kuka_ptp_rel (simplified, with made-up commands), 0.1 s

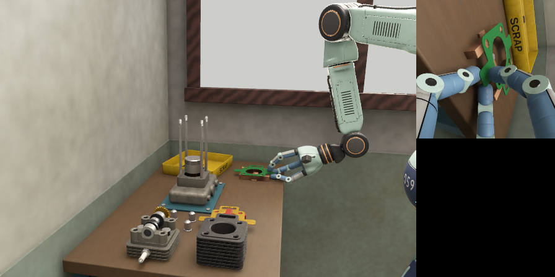R joints 60 72 121 -47 -79 41, 343 -330 21, 89 -18 -42, 13 -79 60, 11, tips 0 -14 146, 11 6 147, -12 7 147. Torso joints 299. Base. Camera 520 792 411, 2 -97 -25, -100 -3 1

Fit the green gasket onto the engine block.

PTP_REL {A1 0.01, A2 0.10, A3 -0.12, A4 -0.02, A5 0.02, A6 0.01}
GRIP(0.0)
SET_index({index_x -1.5, index_y -0.8, index_z 0.0})
SET_middle({middle_x 1.2, middle_y 0.2, middle_z 0.0})
